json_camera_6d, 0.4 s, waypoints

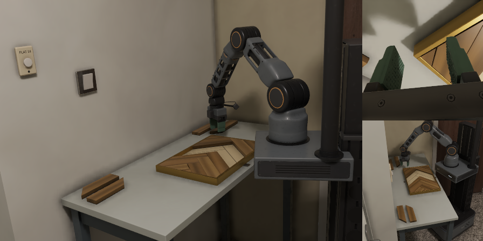R 179 34 1834, 7 96 27, 44 21 -87, 58. Base. Camera 602, -7 -96 -27
{"arm": {"position": [0.179, 0.034, 1.834], "rotation": [0.896, -0.177, 0.407, 0.438, 0.214, -0.873], "gripper": 0.058}, "base": [0.000, 0.000, 0.000]}

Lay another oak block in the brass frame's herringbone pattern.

{"arm": {"position": [0.227, -0.009, 1.989], "rotation": [0.613, -0.253, 0.749, 0.788, 0.115, -0.605], "gripper": 0.058}, "base": [0.000, 0.000, 0.000]}
